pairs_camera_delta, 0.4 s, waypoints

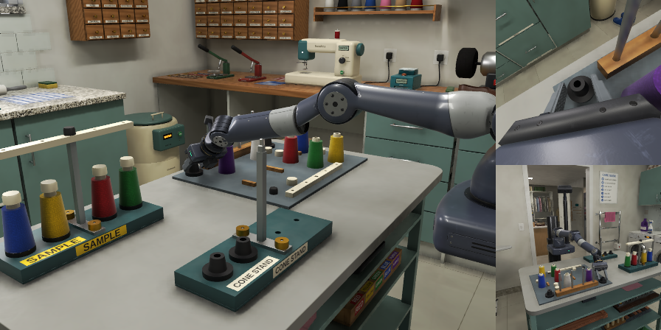R -166 1 1429, -46 42 79, 80 -19 57, 49. Base. Camera 1274, -1 -95 -31

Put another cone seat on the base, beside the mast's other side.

position x=+1 y=+0 z=+0 grip=-40 | base forward=+0 left=+0 turn_left=+0.0
